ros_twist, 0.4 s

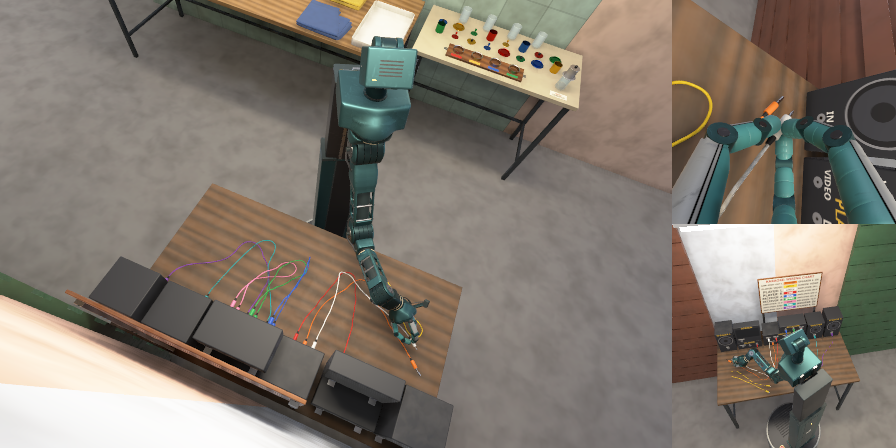R 607 196 102, 74 38 -56, 65 -64 42, 5, tips 0 -13 152, 5 3 150, -12 7 152. Base. Camera 807 -231 1374, -46 12 -88, 6 99 11

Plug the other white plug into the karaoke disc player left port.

twist: {linear: {x: 0.076, y: -0.024, z: -0.074}, angular: {x: 0.00, y: 0.01, z: -0.12}}
gripper: {position: 0.000}
thumb: {thumb_x: 0.000, thumb_y: 0.005, thumb_z: -0.001}
index: {index_x: -0.007, index_y: -0.003, index_z: -0.003}
middle: {middle_x: 0.009, middle_y: -0.005, middle_z: -0.005}
cmd_vel: {linear: {x: 0.000, y: 0.000}, angular: {z: 0.000}}
